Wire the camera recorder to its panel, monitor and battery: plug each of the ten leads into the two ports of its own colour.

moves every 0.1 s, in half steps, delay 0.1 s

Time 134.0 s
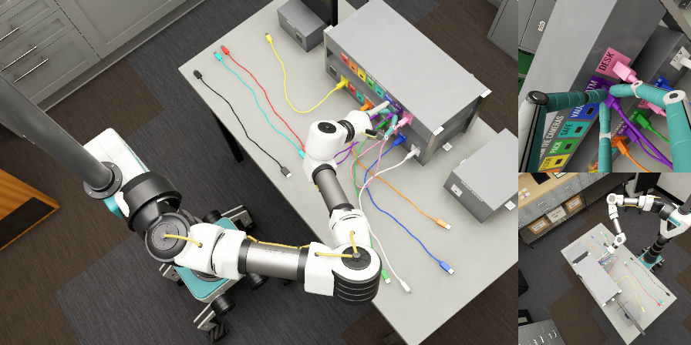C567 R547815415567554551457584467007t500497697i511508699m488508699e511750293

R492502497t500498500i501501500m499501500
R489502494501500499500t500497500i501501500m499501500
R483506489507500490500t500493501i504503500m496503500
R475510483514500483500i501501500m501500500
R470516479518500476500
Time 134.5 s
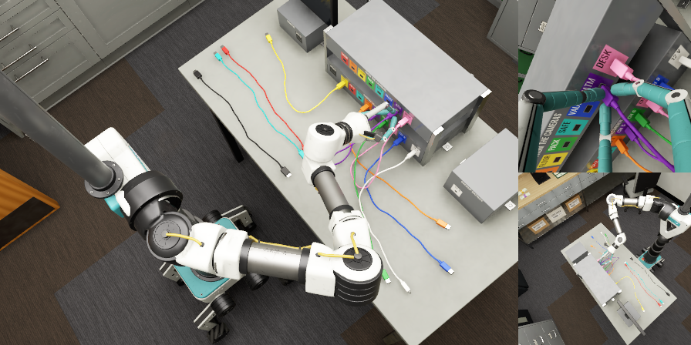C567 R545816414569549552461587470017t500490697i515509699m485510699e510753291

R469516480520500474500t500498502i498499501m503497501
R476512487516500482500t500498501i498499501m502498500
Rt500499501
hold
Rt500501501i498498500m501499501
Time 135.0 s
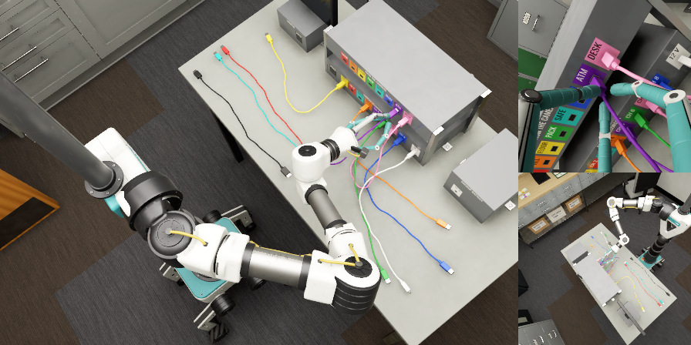C567 R542818411574536556471593479015t500487699i512507700m488507699e510760289

Rt500503501i496497500m503498501
Rt500503500m504497500
Rt500505498i495497498m505497498
Rt500502500i499500500m501499500
R501496504t500501500
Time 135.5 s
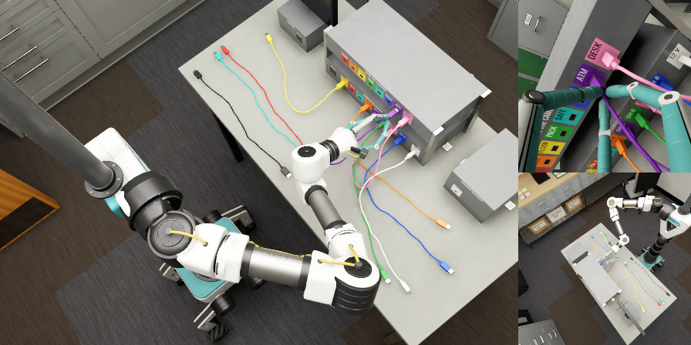C567 R542818411574536556471593479006t500490700i508504699m491505700e510760289

R503496506t500499500i499500501m502499500
R509492508i496498500m505497500
R514490511i496497500
R520486514t500498501i498499499m502498499
R524486515t500503500i492495496m508494496
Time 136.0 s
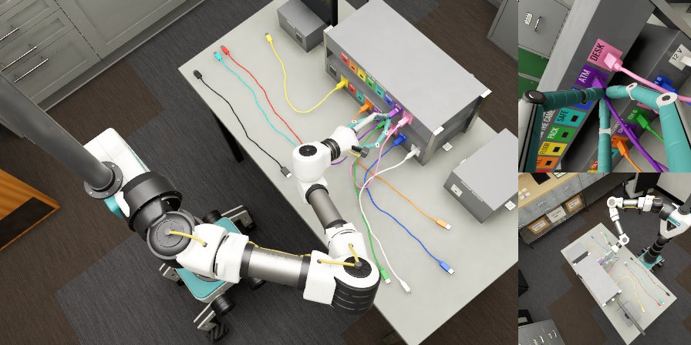C567 R543817412574536557471593478004t500493697i507505700m492506701e510760290

R527488518t500503500i490493496m510493495e501490504
R524490518e503486506
R521490515t500501500i490491496
hold
hold
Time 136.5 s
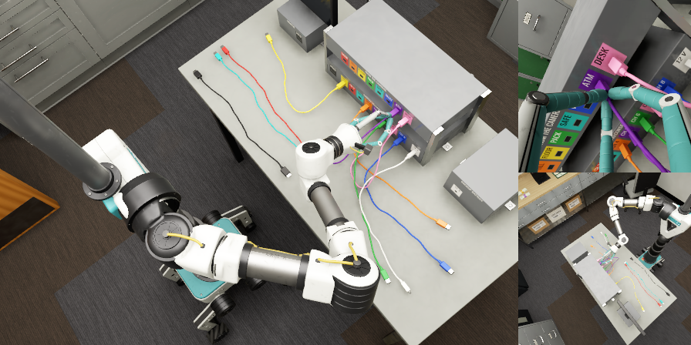C567 R544816413574537556470593478004t500497697i507508700m492509700e510758290

hold
R506496506t500498501i491491497m509491497
R496496499t500493502i498494498m503494498
R492498497t500488502i505499499m496498499
R490496496t500487503i507501500m494500500
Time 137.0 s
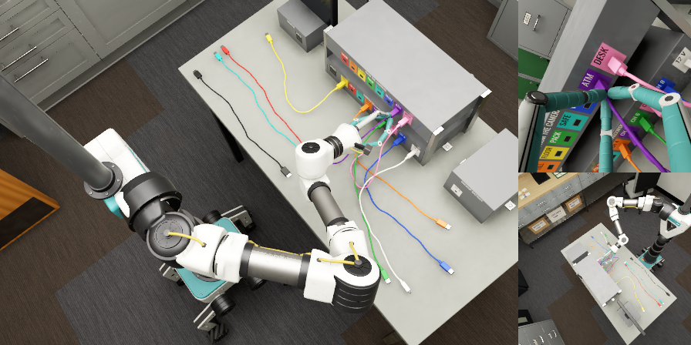C567 R544816413574536556471593478010t500488698i510506699m490506699e510758290

R489494494t500491502i507503501m494502500
R487492493t500497501i504502501
R487486493i501500500m499501500
R487478493t500498500i502501500m498501500
R483468494500506500500
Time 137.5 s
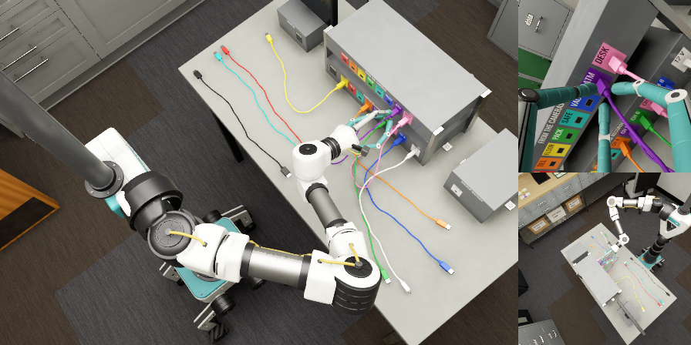C567 R542814411574536556471593479021t500483700i515508700m485508699e510758289

R477460494499514501500
R459454502497528506500
R442452507494542509500
R419464519493556513500
R404480529492566517500e506506704
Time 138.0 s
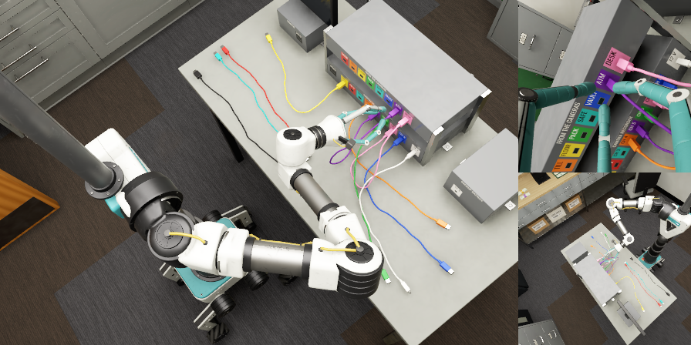C567 R533806411584542534460591486025t500481700i516509700m484509700e512756304

R397502536493568518500e489492718
R400516536494566517500e467426718
R404530534496566513500e444390712
R407540531497568511500
R403558530500572511500
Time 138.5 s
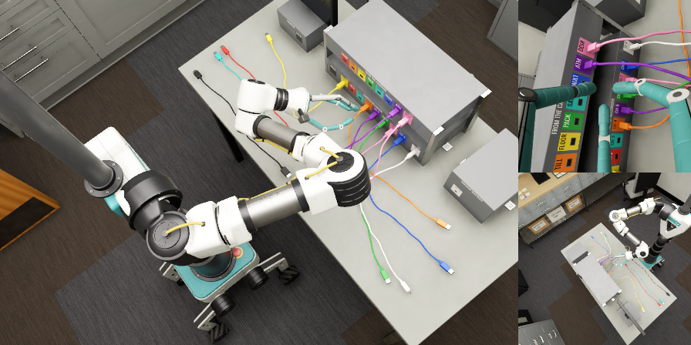C567 R512813416585552490448585506025t500481700i516509700m484509700e504743351

R401568531501574513500
R401572531501574510500
R400572530503574508500
R400572530503572506500e387502619
R403570530504572504500e380504609
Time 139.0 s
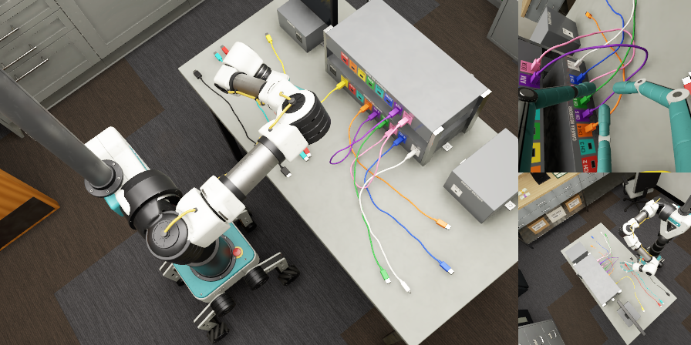C567 R490829420565556449456583535025t500481700i516509700m484509700e483744382

R414566530503568503500e396526585
R428570524503560503500e425562555
R453566516503546503500
R473556507503532503500
R487538501503518500500
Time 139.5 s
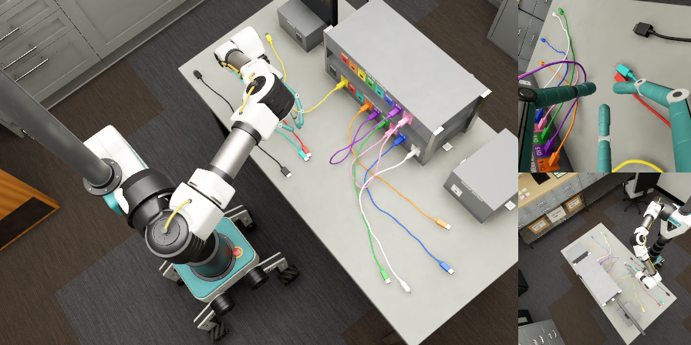C567 R476843423540558429471581550025t500481700i516509700m484509700e466754396

hold
R499506499
hold
hold
hold
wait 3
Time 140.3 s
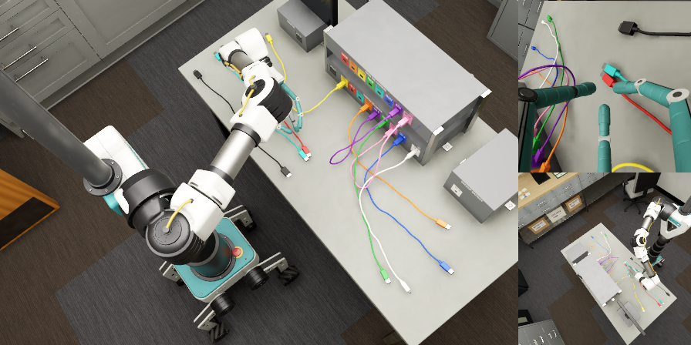C567 R476845423539558429472581551025t500481700i516509700m484509700e466757396

hold
R504508490
R510522479
R518542465
R521554456500500503500
R522552455
R521540459e525514483
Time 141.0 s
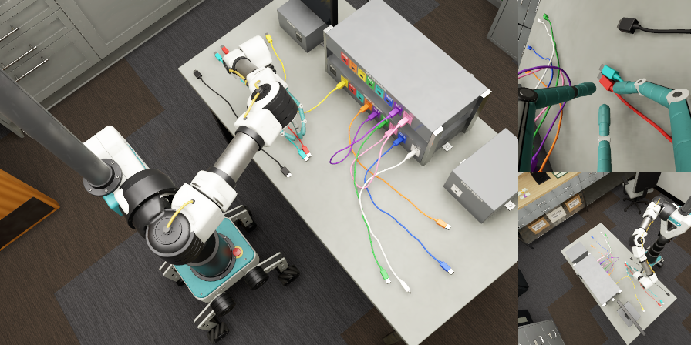C567 R480852417539559429472581551025t500481700i516509700m484509700e471760392

R518524462
R515510467
R510502476
Ri501504501
Ri502505501
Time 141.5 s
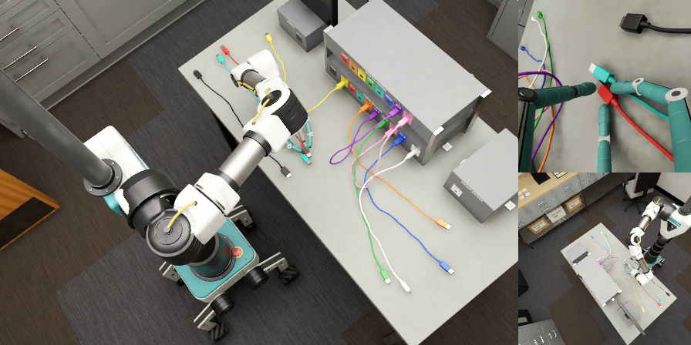C567 R483856410539559429471581551023t500481700i515506699m484509699e475760389

hold
Ri503506502
Rt500503500i500504501m502499500
Rt500506498i495499499m507496498
R497502500t500502500i499502501m502499500
Rt500504500i497500501m504498500
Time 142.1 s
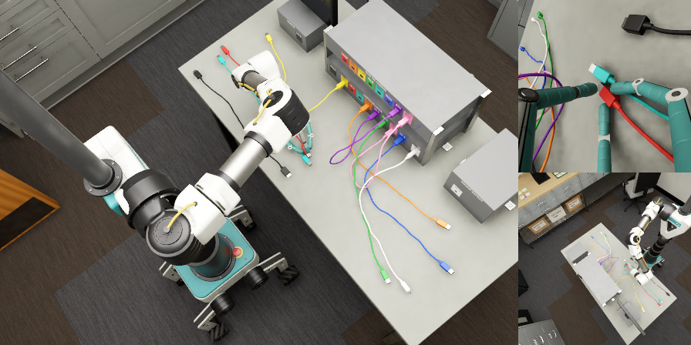C567 R483857410538559429471581551016t500485699i513505698m487507699e475760389

Ri502503501m499501501
Rt500501500i500503501m500501500
Rt500506498i490498498m510495497
Rt500514495i480492493m520489492
Rt500520492i472487488m528484487
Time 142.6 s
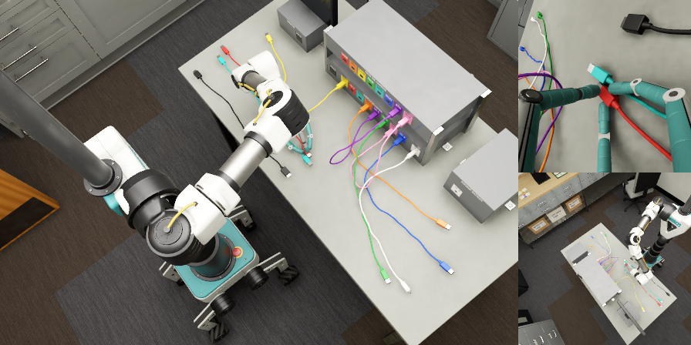C567 R483857410538559429471581551007t500494697i511502698m488505699e475760389

Rt500516493i472489488m529486487
Ri473489488m528486487
R499496501
R499492501
R497486500
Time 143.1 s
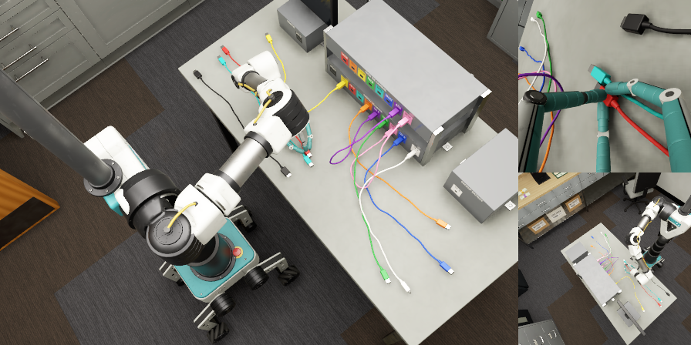C567 R483857410539559429471581551004t500497696i511501698m489504699e475760389

R497480500
R499478499
R499478499
R499484499
R497490500
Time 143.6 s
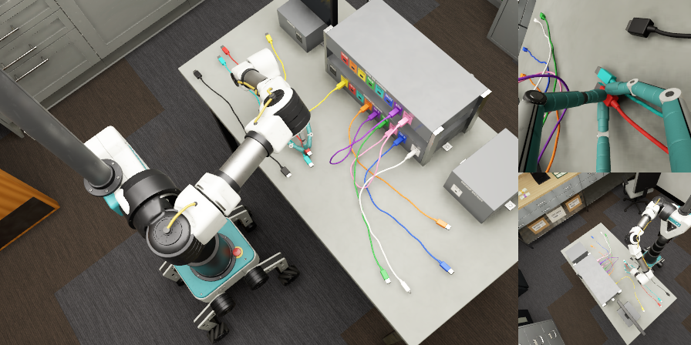C567 R484853410539559429471581552004t500497696i511501698m489504699e476757388

hold
hold
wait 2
R497484500500496500500
R497470500499492499500
R499446504500480497500e503450497
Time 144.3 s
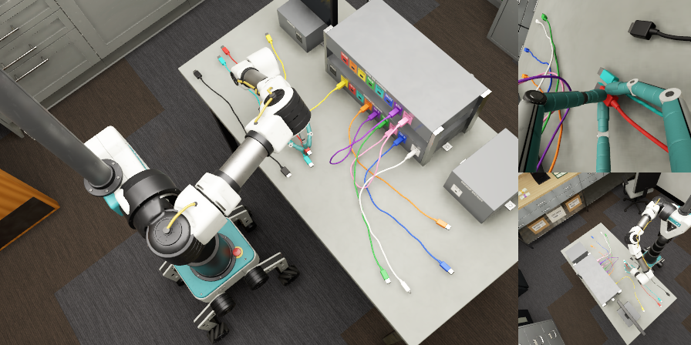C567 R484852410539559429470581551004t500497696i511501698m489504699e477755388

R501432510499468499500
R509424523500452500500
R516428532499440499500
R524440541499430499500
R528456545497426497500e501438487
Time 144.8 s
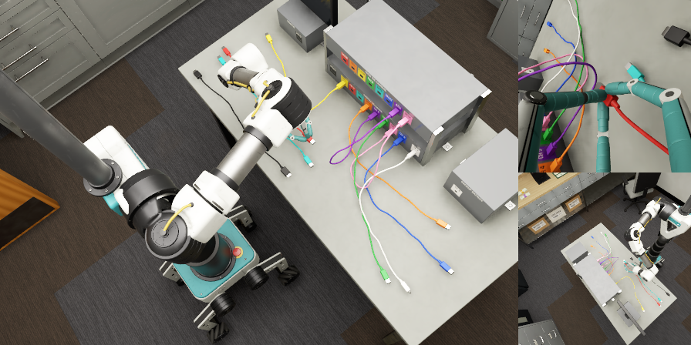C567 R487838415560558445457581540004t500497696i511501698m489504699e478741387

R531474545499424499500
R534490545499424499500
R535500547500422497500
R537512545500422497500
R537520545500422497500e552502450
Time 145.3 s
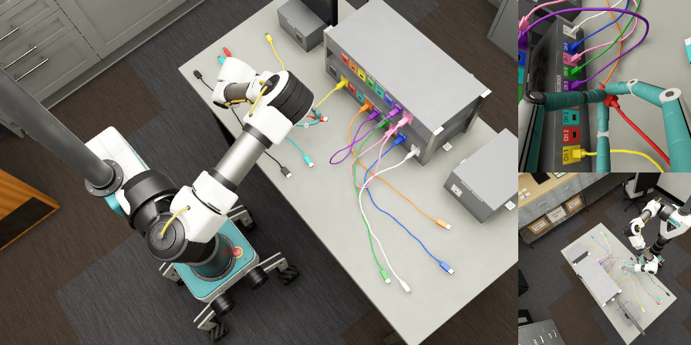C567 R497834429582557491444582506004t500497696i511501698m489504699e481732382

R540526545500422497500e578532428
R543534545501424499500e599564404
R545542545501424499500e599580389
R548542545501432499500e585578389
R550542544501444499500e569576394
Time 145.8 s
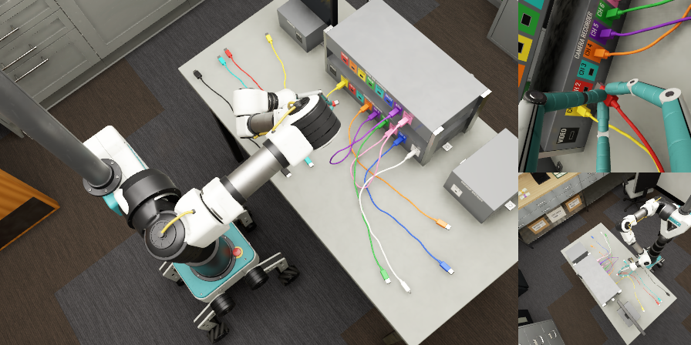C567 R506841441576556532448583478004t500497696i511501698m489504699e498743363

R547532538501460499500e549568414
R538524530501474499500e532562436
R523516517501486499500
hold
R501498504
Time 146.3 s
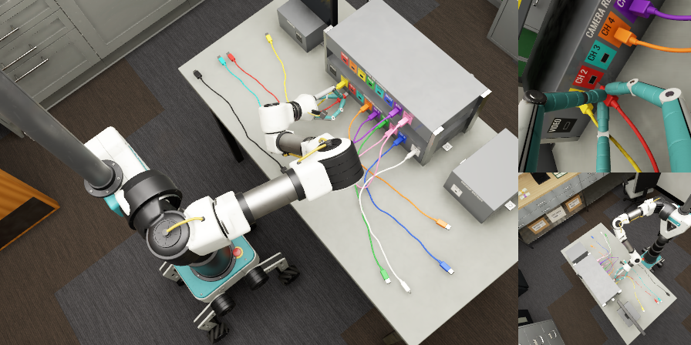C567 R514847449567556550456583466004t500497696i511501698m489504699e505753351

hold
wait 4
R496498501
hold
hold
R503498506504502507500e507520482
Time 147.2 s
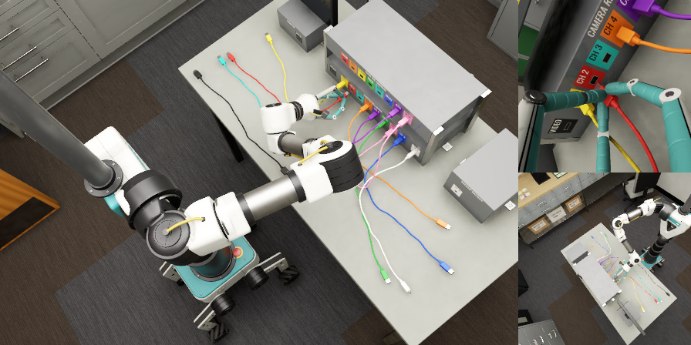C567 R514847449567555550456583466004t500497696i511501698m489504699e505754351

R510498510507506513500e514530463
R514498511e513536465
R513496510504502507500e510528470
R509496508e506526480
R507496507e503524486
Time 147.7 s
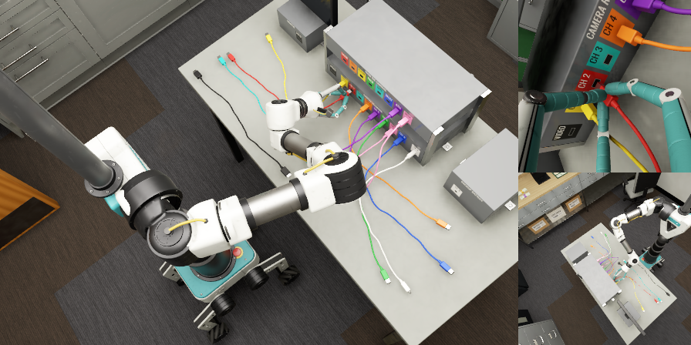C567 R516847451564558550450581470004t500497696i511501698m489504699e507759346

R504498507e501526487
R504498507e501524487
R507498507e501524487
R509498508e501524487
R511496508
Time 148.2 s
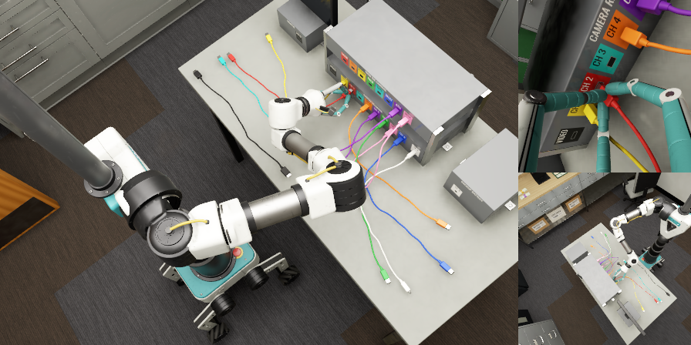C567 R518847453564558550450581470004t500497695i511501698m489505699e507764343

R510498507
R511496508
R513496510
Rt500511496i472488487m528484486
hold
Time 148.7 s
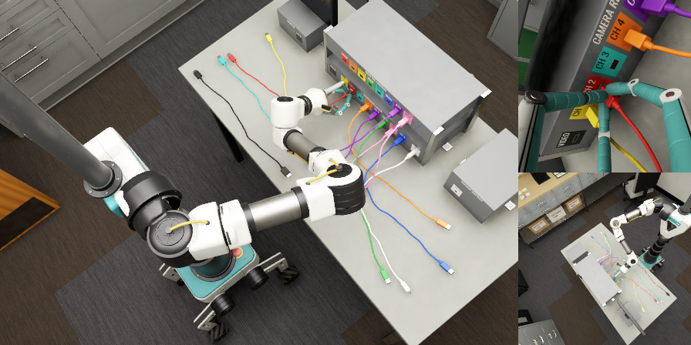C567 R519847453564558551450581470003t500498695i511502698m489506699e507765343

R510498507
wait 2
R506498506
R509498506
R509496506
R510496507
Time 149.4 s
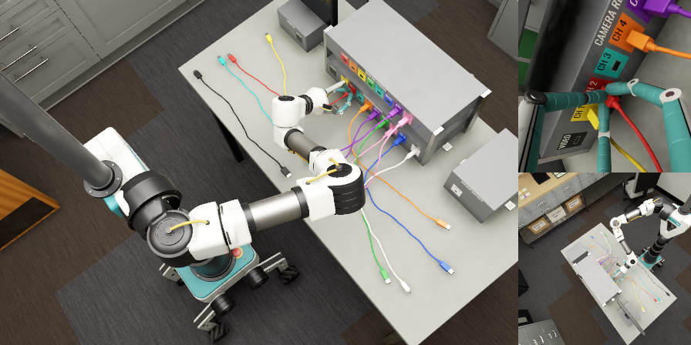C567 R519847454563558551450581470003t500498695i511502698m489505699e507765343

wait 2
R500498503t500507498i478492491m521487491
R494498500t500502499i492497497m507495497
R492498497t500499500i501500500m500501500
R492498497t500499500i501501500m499501500
R490498496t500499500i501501500m499501500
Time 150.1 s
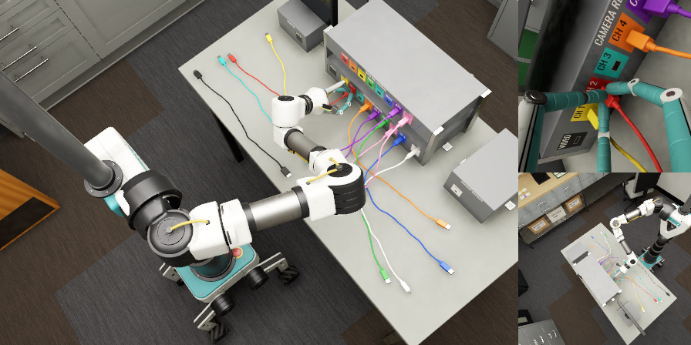C567 R519847453564558551450581470007t500497695i513502699m488506699e507765343

R489496494t500498500i501501500m499501500
R487488493t500493501i503504500m496503500
R487478493499502499500i501503500m498501500
R483468492499508499500t500489502i504505500m496503500
R476462490499514499500t500491503i503504501
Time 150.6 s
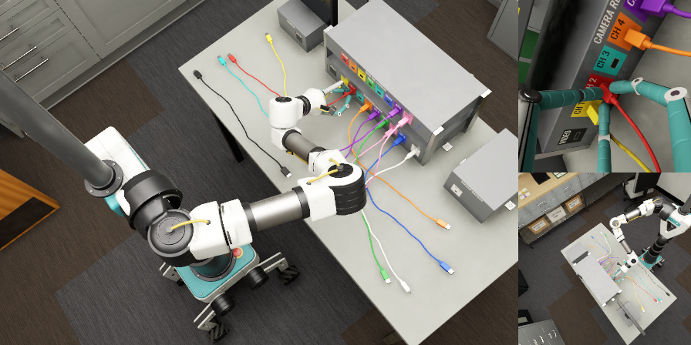C567 R517845452564558550450581470017t500489696i515506699m484508699e507764343

R462456485500528500500t500492502i503504501
R448452476499542499500t500496501
R432456466497558500500
R421464461496568499500e449526599
R414470456496576499500t500499501e438520610
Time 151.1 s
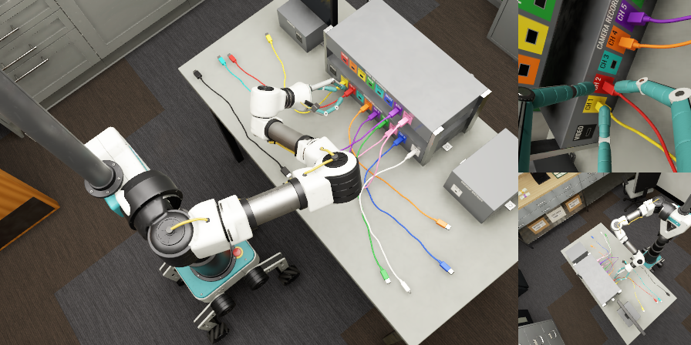C567 R507836445577559526443581488029t500479699i519510700m482511699e502766356

R412472455496578499500e428484620
R414472456496580499500e420428626
R418470455496580499500e414390618
R419476454496580499500e408398606
R422490451496580501500e417422581
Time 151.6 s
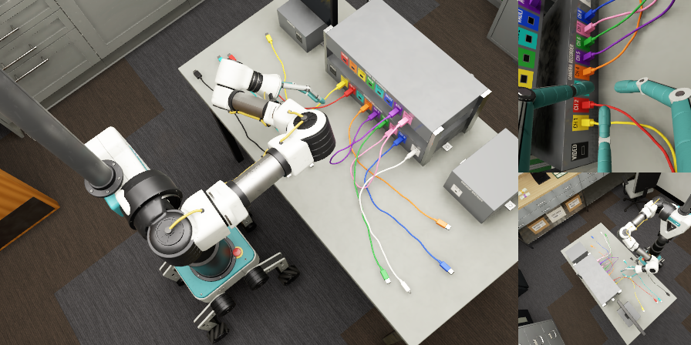C567 R491831433580558483444581516030t500478700i519510700m482511699e485752381

R423512452497580503500e425468567
R431532454497578503500e439498550
R440552461497568503500e446510540
R455562469499556504500e460528531
R470560482500540503500e473532518
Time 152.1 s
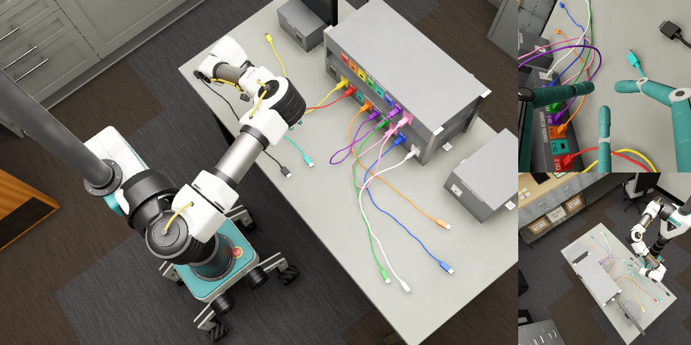C567 R474838420556558440461582543030t500478700i519510700m482511699e471750392

R484552490500526503500
R494530497
hold
hold
hold
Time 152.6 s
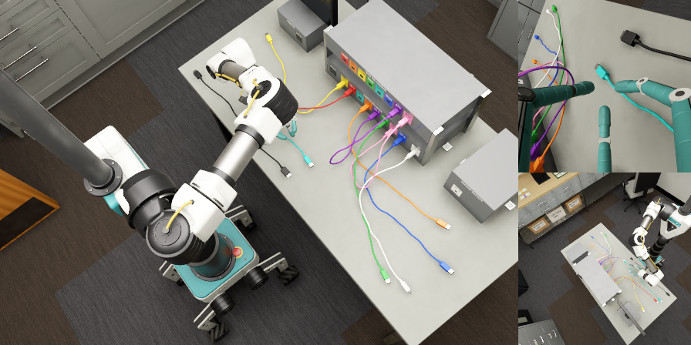C567 R472845419548558434465581547030t500478700i519510700m482511699e469755394

R510502484501502499500
R521506470501506499500
R538516450501508499500
R548524438500510500500
R549538433
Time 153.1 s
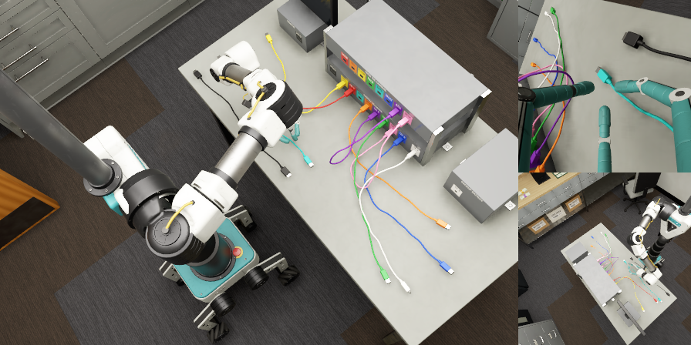C567 R476847413546559433467581549030t500478700i519510700m482511699e476755389

R542546438e541516465
R530546450e527516476
R520536466t500504500i497499500m502499500
R510522482t500504499i495498499m504498499
R503512492t500510497i488493496m512493496
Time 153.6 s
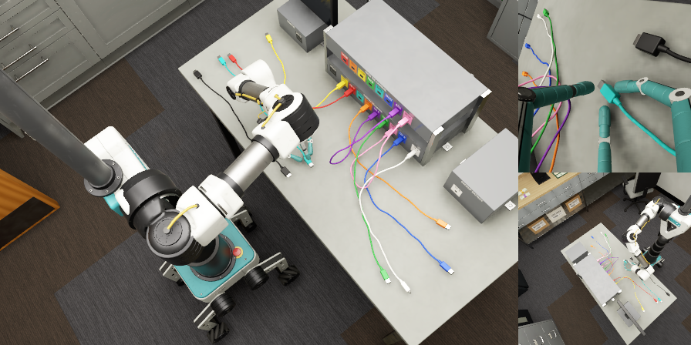C567 R484856402544559432468581549026t500481700i517510700m483510699e482758384

Rt500505500i497498500m503498500
Ri502501501m497502501
Rt500501501
Rt500503499i495498499m505498499
Rt500511496i484492495m516492495
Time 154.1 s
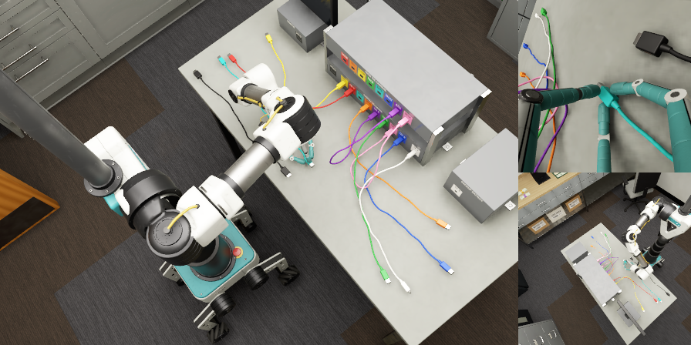C567 R485857401544559432468581549015t500488699i513507699m486507698e482758384

Rt500518492i475486489m525486489
Rt500517493i474487488m526487489
R497496500t500513495i474488488m526488489
R497486500500496500500i473489488
R496470501500492500500m526489488
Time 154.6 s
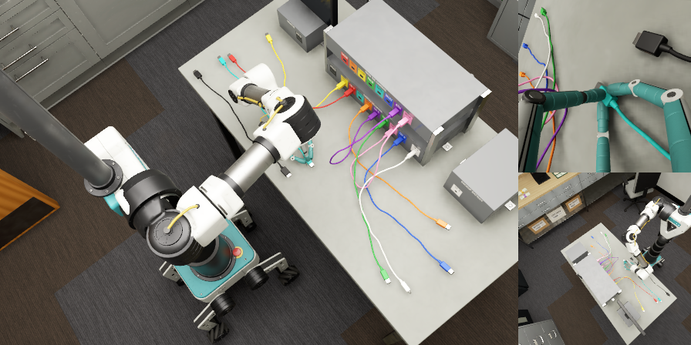C567 R485857401544559432468581549006t500495696i511503698m489504698e482758384

R499448504500482500500
R504430510500472500500t500511496
R513418521499456499500e499420499
R521416532499444499500e484394504
R531426542499434496500e482400504
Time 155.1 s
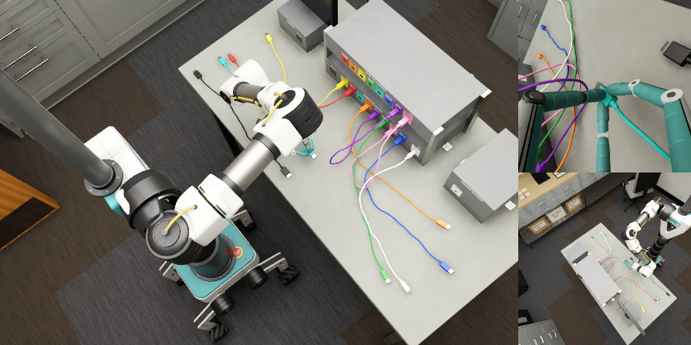C567 R488843405560559445457581540006t500495696i511503698m489504698e482744383

R537440548497428497500i472490488m527490488e490416493
R543458548497426497500e508440477
R544472549499424499500e525460463
R547484549500424497500
R547496549501424499500
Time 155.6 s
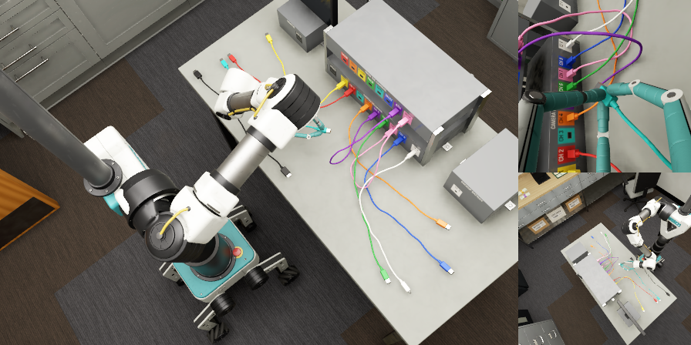C567 R499834419581557485444582511006t500495696i511504698m489504698e484730378

R547508549501424499500t500510496i472491487m528490487e556502435
R547520549501424499500e580534411
R551536548501424499500e593568392
R554546548500426497500e593586378
R555550547501436496500
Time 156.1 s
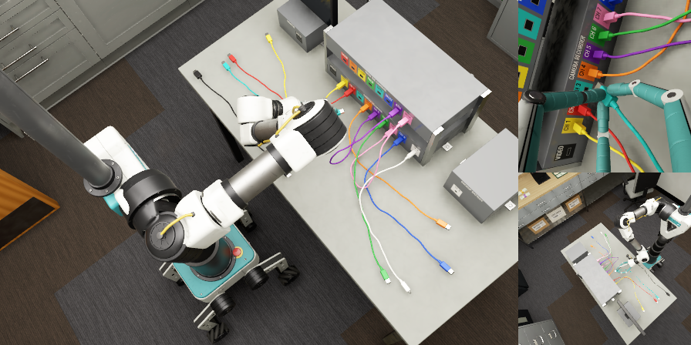C567 R510839433577557530447582480006t500495696i511504698m489504698e499737360

R555548544503448497500i471491487m529491487e559588392
R550536538501462499500t500509497e545576407
R538526527501476499500e532572425
R523514517m529491487e515546459
R510504510e507522479
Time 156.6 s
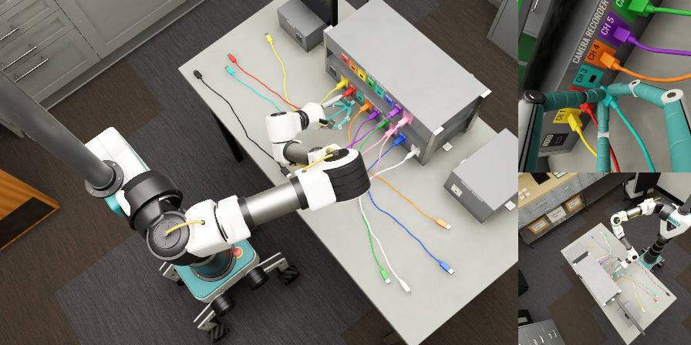C567 R519847441567555550456583467006t500495696i511504698m489505698e508752344

Ri470491487e503506492
R499498501500498500500m530491487
hold
Rt500508497i470492486m530492487
Rm529492487
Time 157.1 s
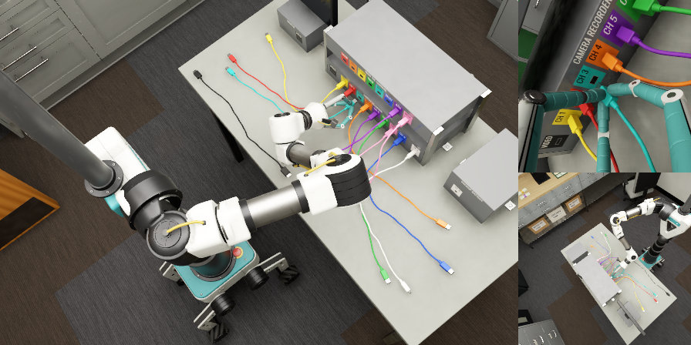C567 R519847442566555551456583466006t500495696i511504698m489505698e508752343

R503498506503502500500e503512492
R509500508506504500500i470492487e503526489
R511500511e504528484
R510500510t500507498e504524484
R509498508e503524486
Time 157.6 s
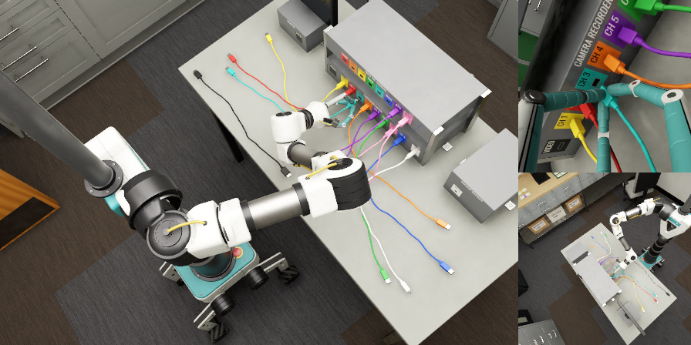C567 R521847443567554551455584469006t500495696i511504698m489505698e509756341

R507498507m530492487e504522482
R506498506i470492486e504520482
R506496506e503522483
R506498506i470493487e503522483
R509496508e503520483
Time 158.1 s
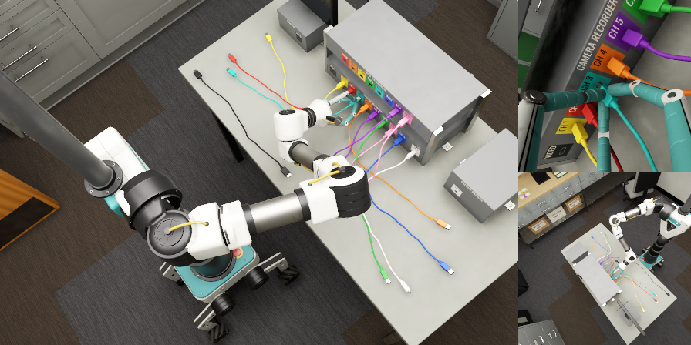C567 R523847445567554551455584469006t500496696i511505698m489505698e509761338

R509496508t500506498e501520487
R510496507e501520487
R511496508e501520484
R513496510t500514494i473485488m526485488e501520484
Rm526485488
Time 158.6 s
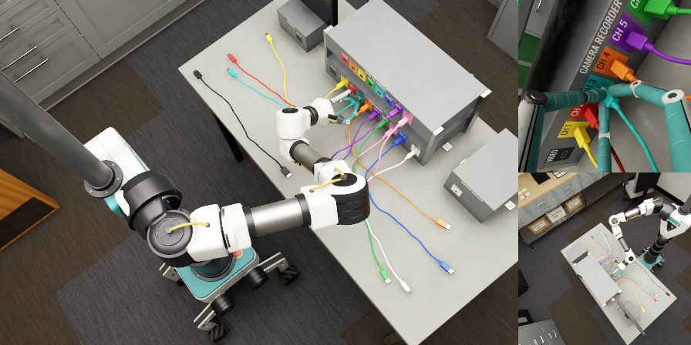C567 R525847446566555551455584469005t500497696i511505698m489505698e509765336

hold
hold
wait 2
R500498500t500511495i473487488
R496498499t500505498i481491492m519490492
R493498496t500493502i495499498m505498498
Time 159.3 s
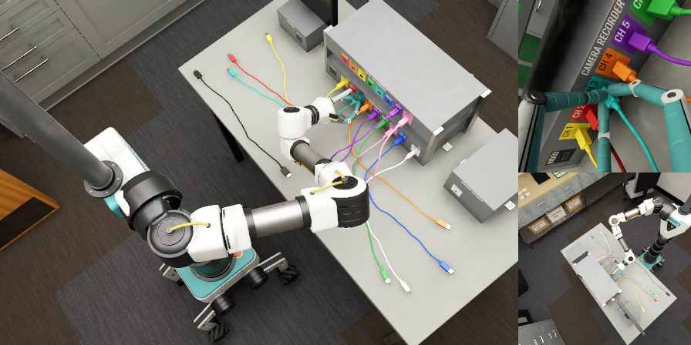C567 R525847446567554551455584469005t500497695i511504698m489505698e509766335

R490496496t500484504i505505501m496504501
R490496496t500484504i506506501m494505501
R489494494t500490502i506506501m495505501
R489488492t500498500i504505501m495504501
R487478493t500498500i505505501m495505501
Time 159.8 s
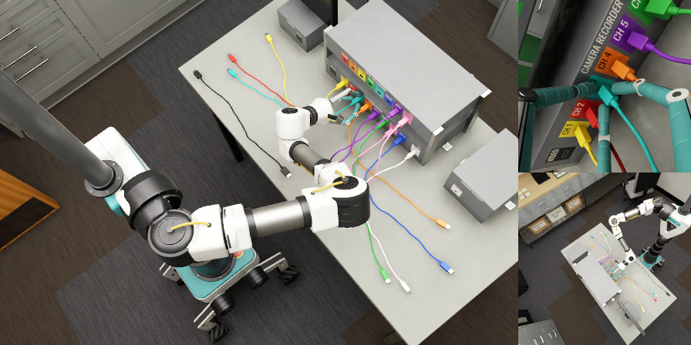C567 R524847445567554551455584469027t500480700i517510699m483510699e509766335

R486466492500496500500m497502500
R482454493500490500500i501500500m500499500
R469438494499480501500i499498500
R453424499499470501500e514468438
R429418509497456500500e511470438
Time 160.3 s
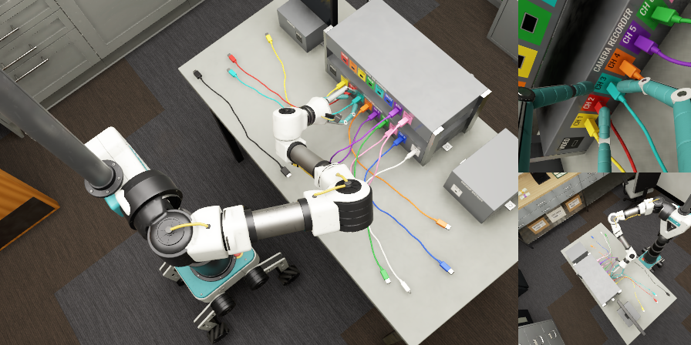C567 R518836444561555557458584465031t500478700i519511700m481511700e511760329

R408424521499446499500e508470446
R393440534499440499500e507462462
R383462541500436500500e503470480
R378486546499434501500
R377506547499434501500
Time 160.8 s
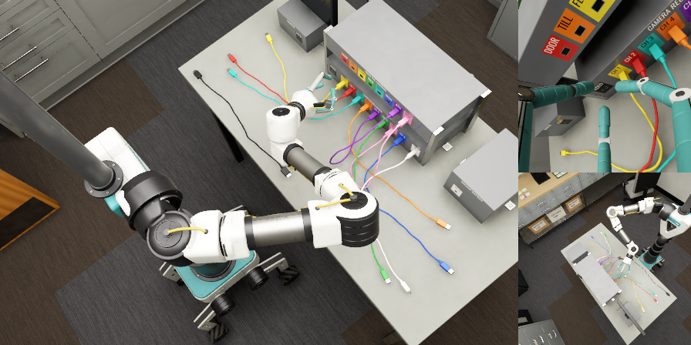C567 R494825452532556577477583449031t500478700i519511700m481511700e512753322

R381522548497434500500
R381536548497436500500
R381540548497436500500
R380540550499436501500
R380534553500436500500
